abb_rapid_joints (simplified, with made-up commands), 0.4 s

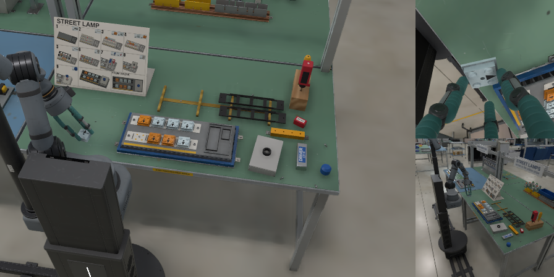R joints -84 58 19 125 -49 65 101, 327 142 99, -3 -49 -87, 94 29 -20, 50. Torso joints 688. Base. Camera -782 -449 1453, 65 6 -76, 14 -99 3
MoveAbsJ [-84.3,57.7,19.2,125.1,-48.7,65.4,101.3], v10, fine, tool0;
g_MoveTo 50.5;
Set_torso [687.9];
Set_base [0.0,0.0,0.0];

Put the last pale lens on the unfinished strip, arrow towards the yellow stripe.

MoveAbsJ [-79.4,68.8,8.5,128.4,-39.5,59.9,110.7], v150, fine, tool0;
g_MoveTo 44.9;
